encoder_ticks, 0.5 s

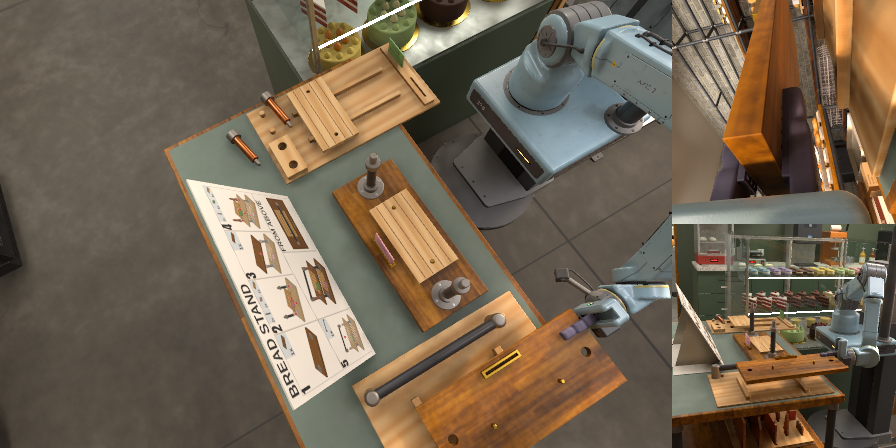R joints -74 59 -6 97 102 -92 -83, 435 501 73, 100 1 -1, -1 0 -100, 14. Torso joints 522. Base. Camera 799 329 853, -11 -30 -95, -87 49 -5
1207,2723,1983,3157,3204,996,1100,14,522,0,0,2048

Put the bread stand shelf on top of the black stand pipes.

1201,2706,1975,3165,3207,985,1103,0,522,0,0,2048
